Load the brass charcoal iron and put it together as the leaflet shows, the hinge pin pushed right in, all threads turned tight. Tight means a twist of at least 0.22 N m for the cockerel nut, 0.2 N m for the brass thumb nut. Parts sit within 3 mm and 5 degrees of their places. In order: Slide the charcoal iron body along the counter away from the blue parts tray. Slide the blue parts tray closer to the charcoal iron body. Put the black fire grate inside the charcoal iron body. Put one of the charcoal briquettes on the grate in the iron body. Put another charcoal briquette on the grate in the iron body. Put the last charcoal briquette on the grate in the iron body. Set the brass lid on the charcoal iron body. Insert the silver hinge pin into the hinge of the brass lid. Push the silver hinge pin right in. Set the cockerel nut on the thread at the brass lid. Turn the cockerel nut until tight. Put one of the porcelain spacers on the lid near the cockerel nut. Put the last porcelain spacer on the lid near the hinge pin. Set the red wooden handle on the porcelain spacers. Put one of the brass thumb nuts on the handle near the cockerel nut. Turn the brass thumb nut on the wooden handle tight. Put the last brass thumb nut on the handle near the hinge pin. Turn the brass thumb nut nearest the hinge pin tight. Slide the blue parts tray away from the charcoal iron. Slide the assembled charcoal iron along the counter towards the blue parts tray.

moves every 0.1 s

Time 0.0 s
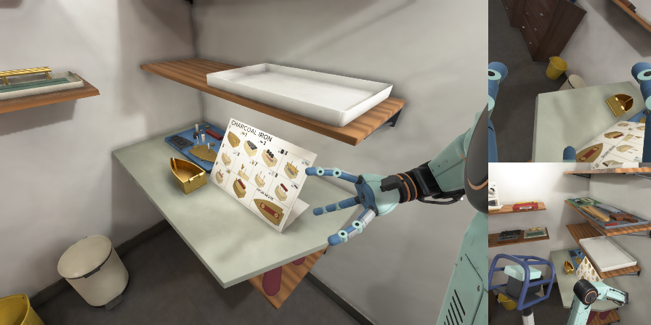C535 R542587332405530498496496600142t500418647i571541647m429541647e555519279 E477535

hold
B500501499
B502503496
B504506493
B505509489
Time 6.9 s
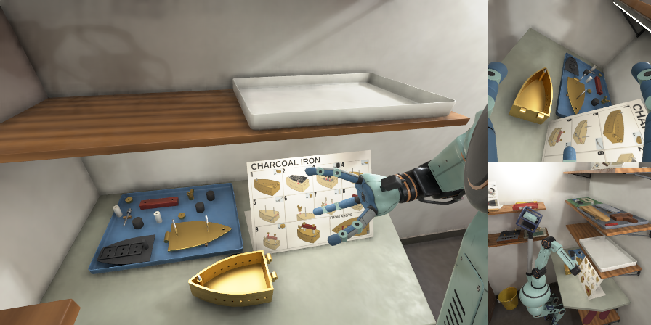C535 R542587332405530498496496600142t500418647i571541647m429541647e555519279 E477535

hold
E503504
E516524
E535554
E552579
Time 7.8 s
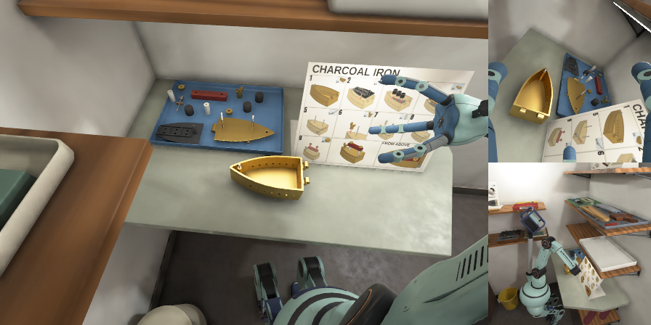C558 R568579322408530523523496597142t500418647i571541647m429541647e567511266 E493558

hold
hold
hold
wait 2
R499498502498500495500t500511500i491495500m509495500
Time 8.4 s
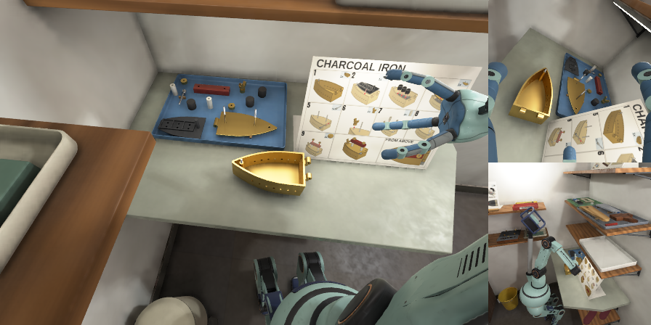C559 R569579321408531524524496597142t500418647i571541647m429541647e567511266 E493559

R498497504496501489500t500512500i490494500m510494500
R496497507494502481500t500511500i490495500m510495500
R494499511492502475500t500507499i491495499m509495499
R492503515490503471500t500506500i491495500m509495500
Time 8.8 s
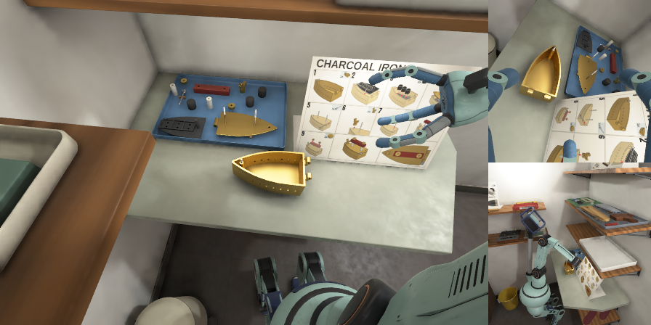C559 R567579325423561521525499597118t500432647i557533647m443533647e558508260 E493559

R491508517491505469500t500505500i491494500m509494500
R489512517493506468500t500506500i490494500m510494500
R488516517494507467500t500507500i490494500m510494500
R485520516497509468500t500508500i490494500m510495500
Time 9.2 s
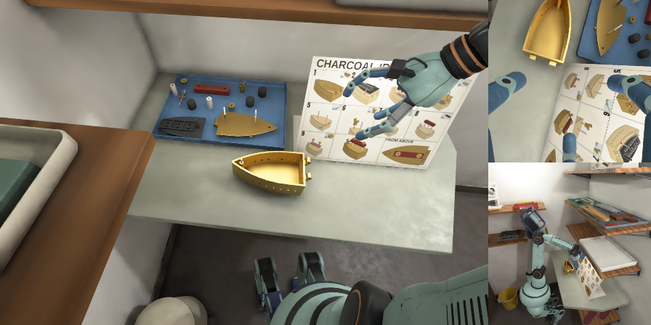C559 R564587333464592517533495594095t500440647i546527647m454527647e548505249 E493559

R481526514501510470500t500508500i490494500m510494500
R475535504505512476500t500508500i490494500m510494500
R469543494507514483500t500508500i490494500m510494500
R467545483505513492500t500508500i489494500m511494500
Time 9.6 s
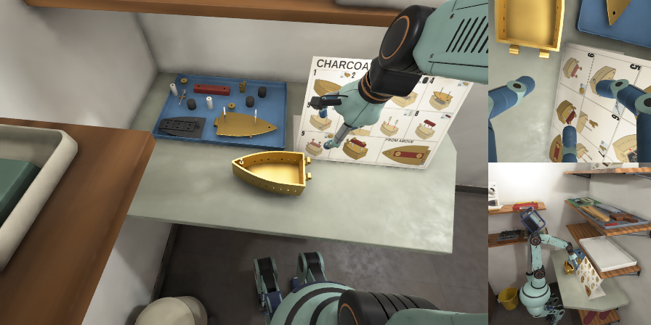C559 R553603333499596527545476586071t500450647i535520647m465520647e549504239 E493559

R467545476501512499500t500511500i489494500m511494500
R472541476496510501500t500512500i489494500m511494500
R477538479493509502500t500512500i490494500m510494500
R486529486494507502500t500512500i495497500m505497500
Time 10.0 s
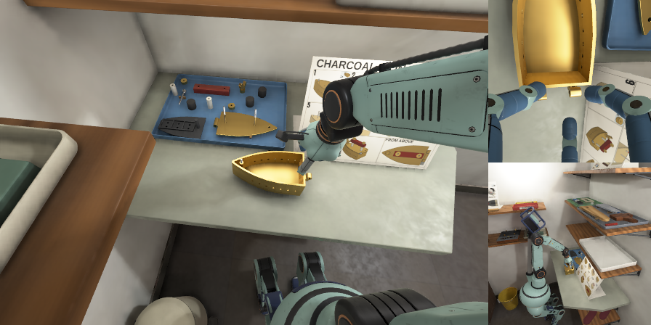C559 R542619325502597523556480580047t500462647i524514647m476514647e551504242 E493559

R493520492496504501500t500513500i496498500m504497500
R497510496m501499500
Rt500506498i490494496m510494496
Rt500504500i499499500m501500500
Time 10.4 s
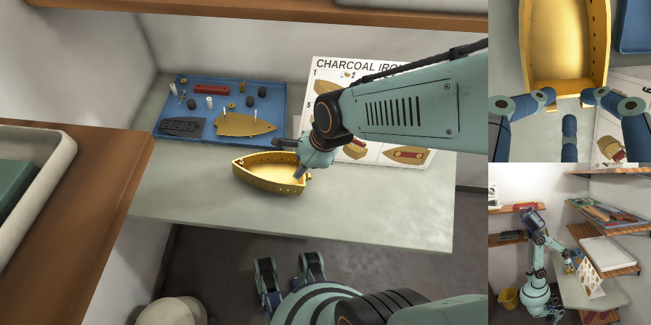C559 R540624322502598519559483579028t500475646i517510646m482510646e551505246 E493559

Rt500506498i493496497m507496497
R500501501t500502501i504502502m497502502
R500507501i503502501m497502501
R501513502
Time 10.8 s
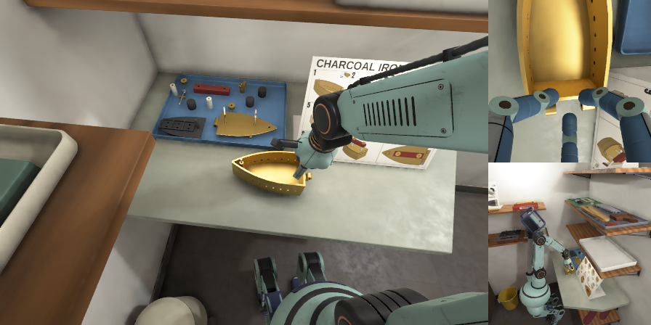C559 R540626323502598519559483579028t500477647i519511646m481511646e551505248 E493559

R501516503
R500516503
R500515502
R501513502
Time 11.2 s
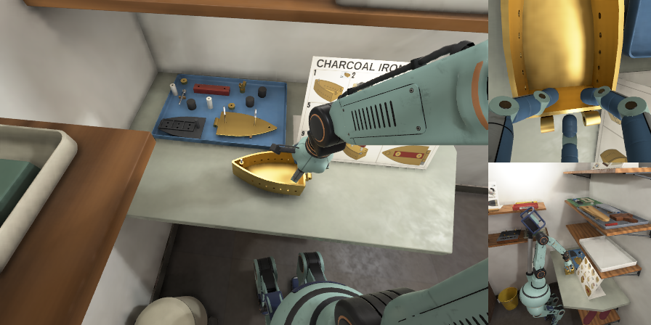C559 R541633324502598519559483579030t500477647i520511647m480512647e550506254 E493559

R501508501
hold
hold
Rt500505500i496497500m505497500
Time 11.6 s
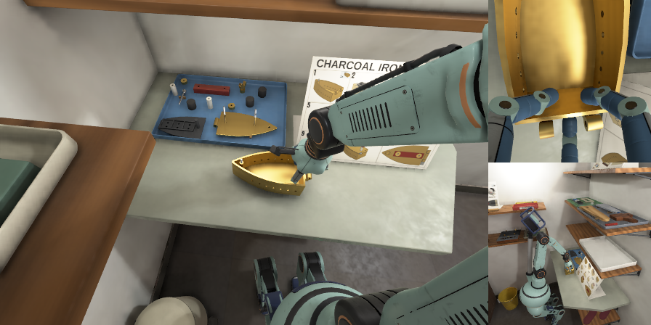C559 R541634324502598519559483579030t500477647i520511647m480512647e549507256 E493559

hold
Rt500506500i495497500
Rt500506500i495498500m505497500
Rt500505500i495498500m505497500
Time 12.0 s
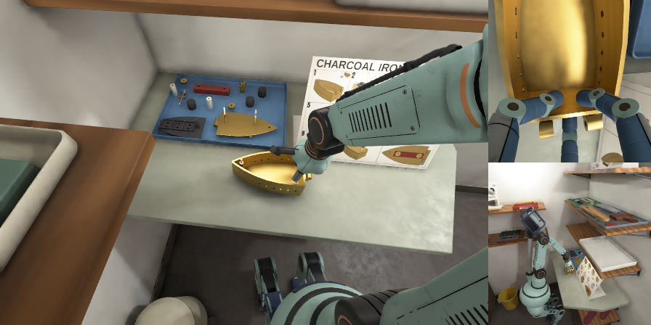C559 R541634324502598519559483579017t500484647i514508647m486508647e549507256 E493559

Rt500506500i495497500m505497500
Rt500505500i495497500m505497500
Rt500502499i497498498m504498498
Rt500506496i491495494m510494493
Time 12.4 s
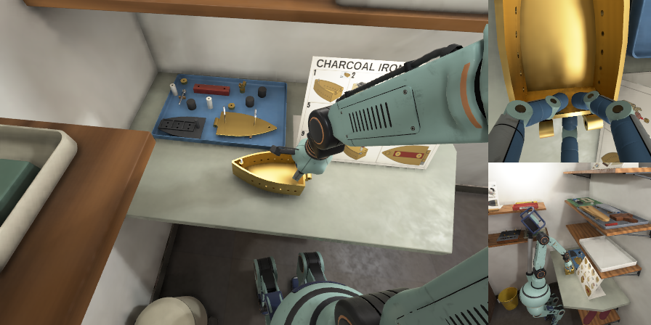C559 R541634324502598519559483579008t500489647i510506647m488507648e549507256 E493559

Rt500503497i495497496m508495495
hold
Rt500505497i493497496m511494493
Rt500509495i489494493m516491490
Rt500510495i488494492m517490489
hold
R500499500
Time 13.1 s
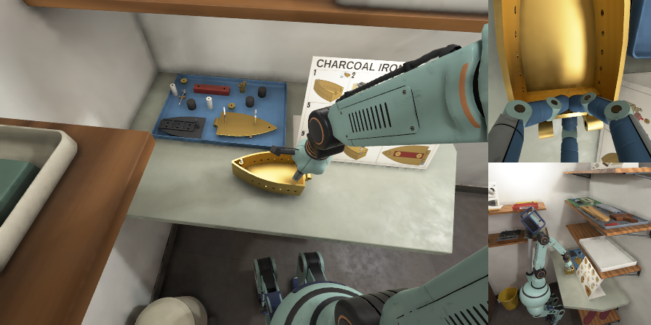C559 R541634324502598519559483579002t500492644i506502643m489506646e549507256 E493559

R507499500
R515499499t500508495
R524499497
R533500496t500513493i486496491m517491488
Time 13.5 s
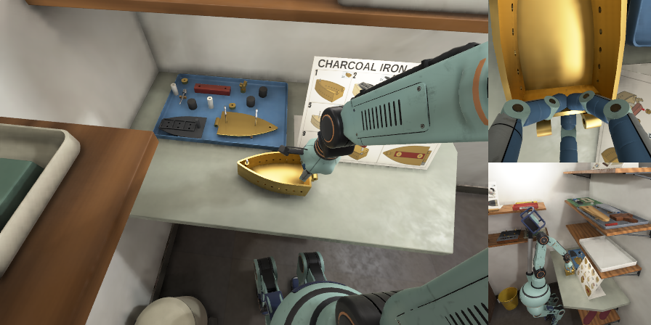C559 R547634324502598519559484579003t500489645i507500643m491504645e550506255 E493559

R538500495t500515491i484495489m520490486
R539500495t500517491i482494488m521490485
R538500495t500517490m521489484
R539500495i482494488
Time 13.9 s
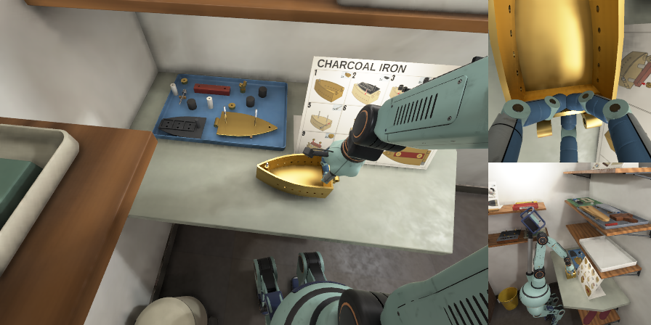C559 R562634322501598519560484579002t500490645i507499643m491504645e551506255 E493559

R539500495
R540500496
R539500496
R539500496500500498500
